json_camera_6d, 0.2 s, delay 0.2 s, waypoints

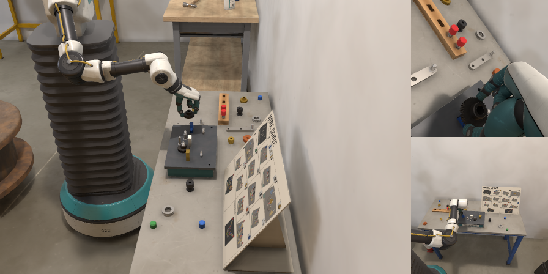R -64 -95 1482, 1 82 57, 91 -24 33, 24, tips 15 19 124, 14 72 125, 7 44 63, -10 42 56, -22 41 51. Base. Camera 1696, 0 -82 -57
{"arm": {"position": [-0.064, -0.095, 1.482], "rotation": [-0.405, -0.519, 0.753, 0.914, -0.236, 0.329], "gripper": 0.024, "thumb": [0.015, 0.019, 0.124], "index": [0.014, 0.072, 0.125], "middle": [0.007, 0.044, 0.063], "ring": [-0.010, 0.042, 0.056], "little": [-0.022, 0.041, 0.051]}, "base": [0.000, 0.000, 0.000]}

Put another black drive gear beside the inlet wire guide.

{"arm": {"position": [-0.082, -0.056, 1.432], "rotation": [-0.342, -0.531, 0.775, 0.940, -0.199, 0.278], "gripper": 0.009, "thumb": [0.016, 0.032, 0.122], "index": [0.016, 0.057, 0.123], "middle": [0.007, 0.044, 0.063], "ring": [-0.010, 0.041, 0.057], "little": [-0.021, 0.040, 0.053]}, "base": [0.000, 0.001, 0.000]}
